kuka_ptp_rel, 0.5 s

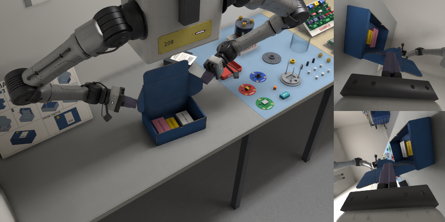R joints -31 58 -83 112 -129 -41 27, -68 -146 1002, 48 81 -33, -14 -30 -94, 0. L joints 2 63 -116 114 -123 -46 27, -42 185 1002, 34 -88 -33, 9 -32 94, 0. Torso joints 599. Base. Camera 1056 -610 2151, -62 34 -70, 50 87 -2

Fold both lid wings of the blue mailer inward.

R: PTP_REL {A1 -0.89, A2 -6.49, A3 0.96, A4 -4.18, A5 -0.89, A6 -8.57, A7 1.44}
R: GRIP(0.2)
L: PTP_REL {A1 -3.25, A2 -6.33, A3 1.63, A4 -3.51, A5 2.37, A6 -10.21, A7 -1.11}
L: GRIP(0.3)
